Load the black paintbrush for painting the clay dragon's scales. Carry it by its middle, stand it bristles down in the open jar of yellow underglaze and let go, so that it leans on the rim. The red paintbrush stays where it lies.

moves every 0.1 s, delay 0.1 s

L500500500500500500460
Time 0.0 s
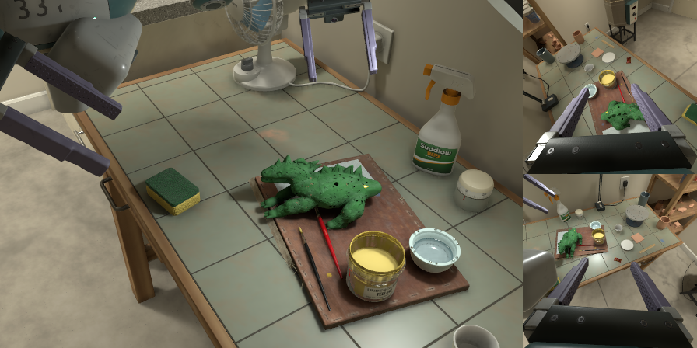C540 R462579356574566508507503400080e381578335 L531602426509562422401515500080e476587485

L499502495500500501460
L498506486500499501460
L496511476500498502500
L494516468500496504460
L493522462502495506460
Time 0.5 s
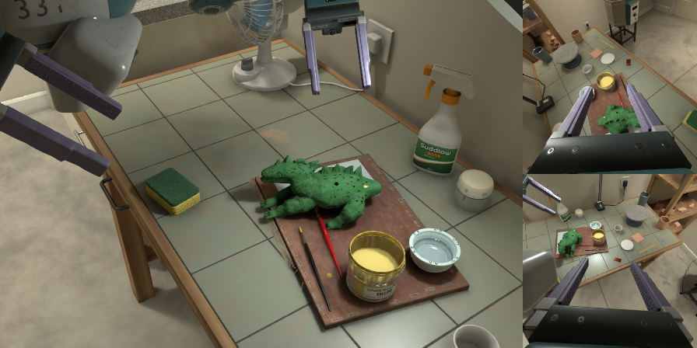C540 R462579356574566508507503400080e381578335 L529606417509563423401511497055e476590482

L493528458505495507500
L493531461509495507500
L494532466514495507500
L495530474517496506500
L496527481518497506500
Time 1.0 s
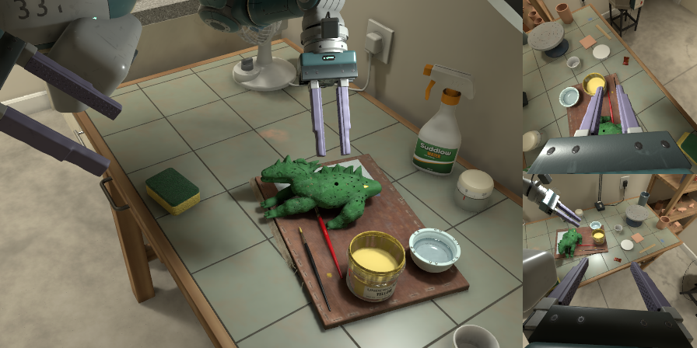C540 R462579356574566507507503400080e381578335 L526621398507576435400500490024e483594476

L496523488518497505500e527506473
L497521491518497504500e521509467
L497520492519498504500e522506467
L498518495519498503500
L499517497518498503500e516502468
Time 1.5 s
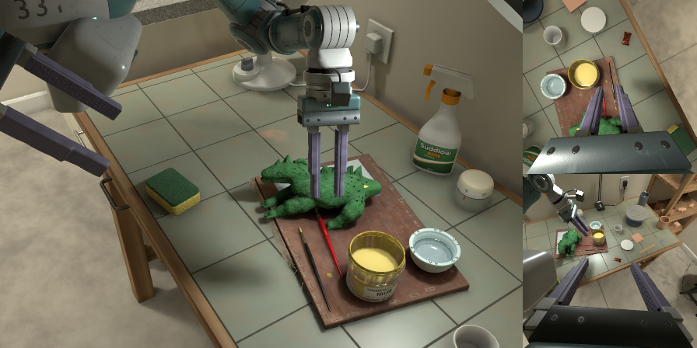C540 R462579356574566507507503400080e381578335 L524633392502594465401496485024e498597461

L498517497518499503500e509505464
L497517497518499503500e505505462
L497517497518498503500e503503463
L498517498518498503500e502500465
L498518499518499502500
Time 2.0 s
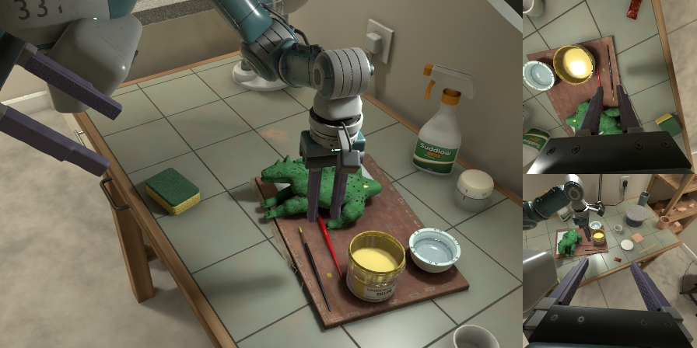C540 R462579356574566507507503400080e381578335 L523644391496600503402497480024e504598438

L498520499518499502500
L498522499518499502500
L498526499514499501500
L498531500507499501500
L499531501502500500500
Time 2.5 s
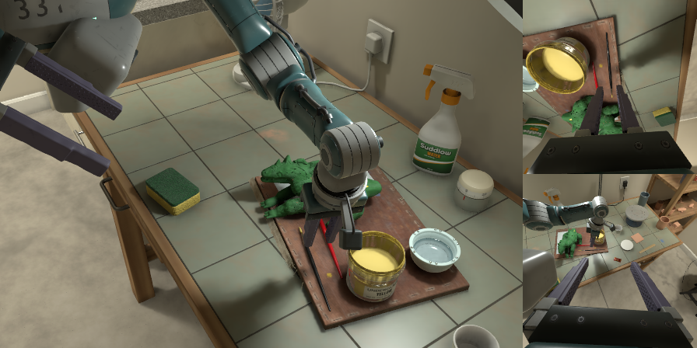C540 R462579356574566507507503400080e381578335 L522657390493595530403500478024e503596422

L500525501
L499515500
L500506500
hold
hold
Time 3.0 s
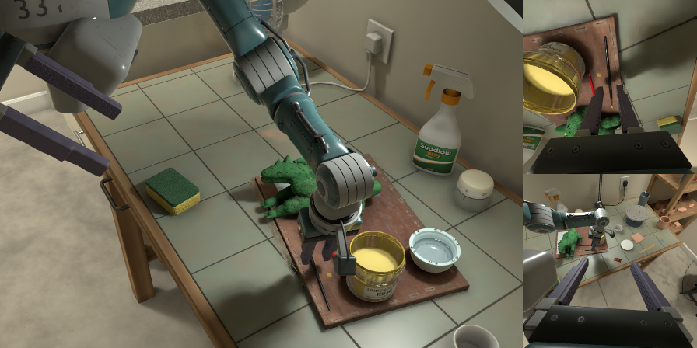C540 R462579356574566508507503400080e381578335 L522665390493595530402500478024e501596421

hold
L499501501
L499503502
L499505502
L499505502
L499505501
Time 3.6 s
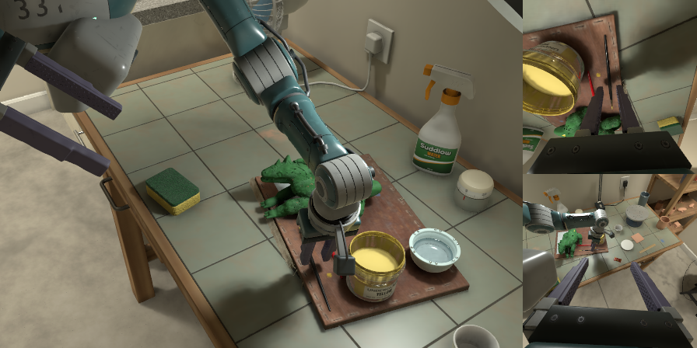C540 R462579356574566508507503400080e381578335 L521666391493595530402500478024e501597422

L499505501
L500505501
L500505501
L500505500500500501500
L500504499
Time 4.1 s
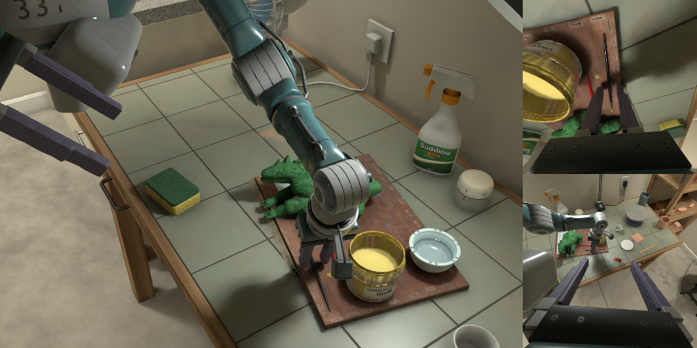C540 R462579356574566508507503400080e381578335 L521669392493595530402500478024e500597421

L500503500
L499503500
L499504500
L500504500
L500500500
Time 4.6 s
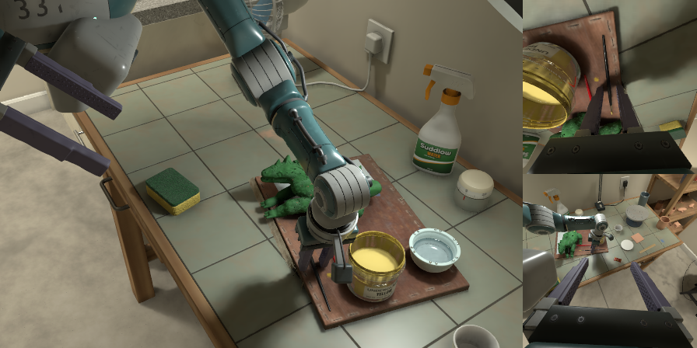C540 R463579356574566508507503400080e381578335 L521670392493595530402499478024e500597420

hold
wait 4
L500500500500500500476
hold
hold
hold
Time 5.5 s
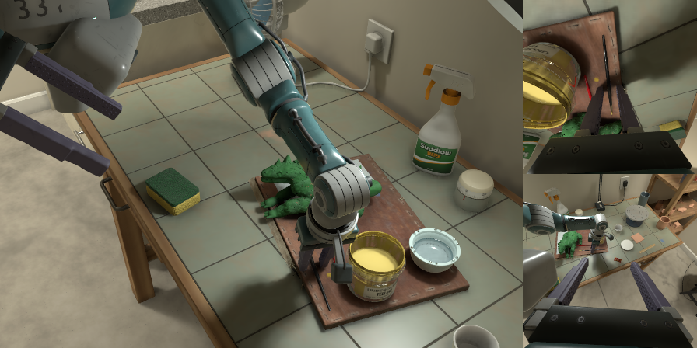C540 R462579356574566508507503400080e381578335 L521670392493595530402499478024e500597420

hold
hold
hold
hold
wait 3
Le492503497
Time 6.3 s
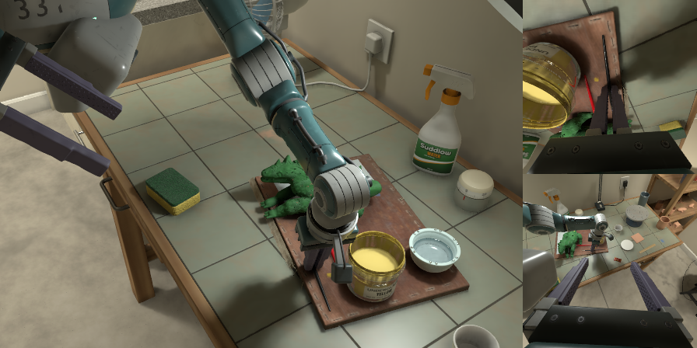C540 R462579356574566508507503400080e381578335 L521670392493595530402499478006e500597420

Le486506494
Le485506492
Le485504491
Le485502491
Le486501490
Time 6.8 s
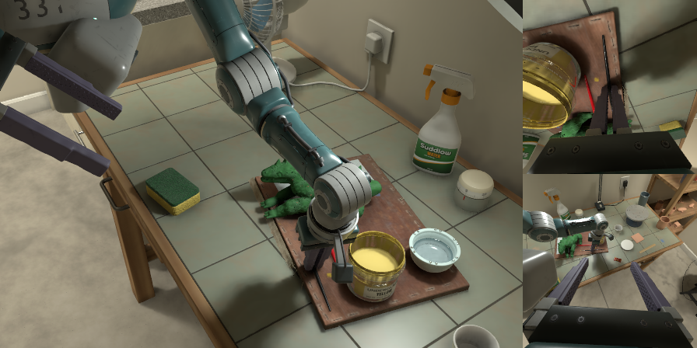C540 R462579356574566508507503400080e381578335 L521670392492595530402499478006e494599417

L501500500e486501489
Le487499488
Le488498488
L500500500e488497488
L500499500e489496488
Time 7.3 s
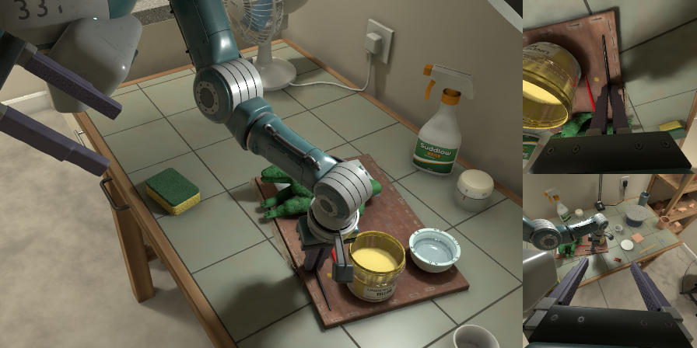C540 R462579356574566508507503400080e381578335 L521670392492595530402499478006e486599410

L500491500501500499500e489497492
L501481499501500497500
L505471499501499493500
L508464498501497489500
L512463495500496486500
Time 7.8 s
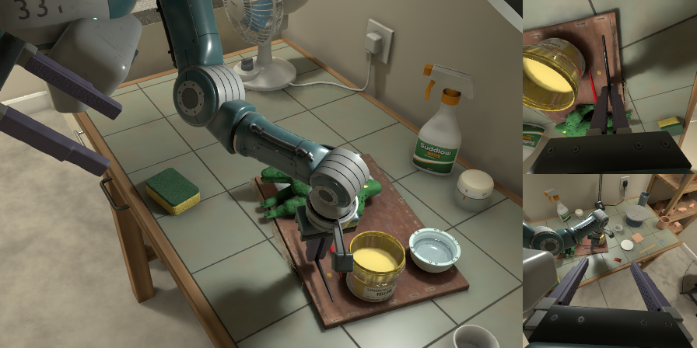C540 R462579356574566508507503400080e381578335 L522660391499595530403507477006e479599408

L516463493499496484500
L519465492496497483500
L520470491493497483500
L520474489491497484500
L520478488489497486500
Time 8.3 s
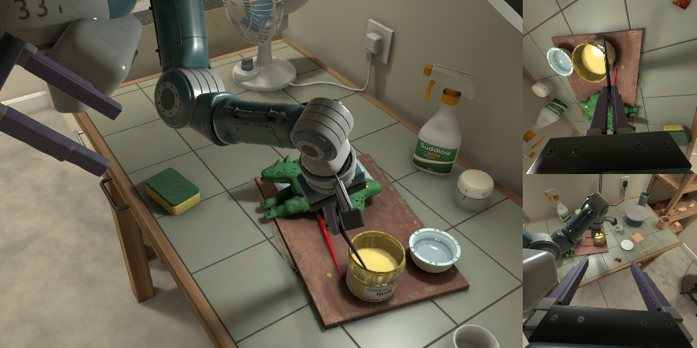C540 R462579356574566508507503400080e381578335 L530644388523594525410530470006e474599407

L520482488488498488500
L520484489486498489500e502505509
L518487489484498491500e505507514
L517489489483499493500e503506512
L515492488483500495500e500505508
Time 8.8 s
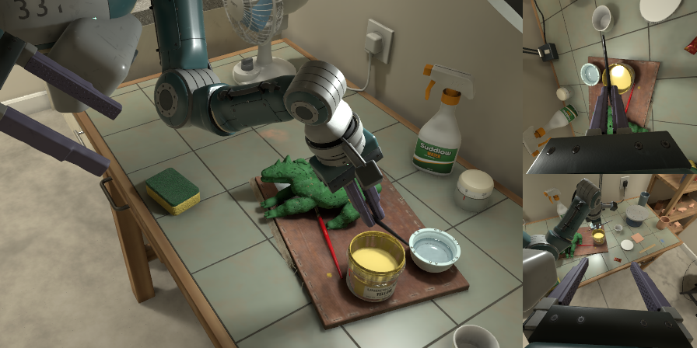C540 R462579356574566508507503400080e381578335 L542633381544590501420540455006e475601411

L513493489483500496500e499504507
L512495490482500498500
L510496491482501501500
L509497492482502503500
L508498492483502504500
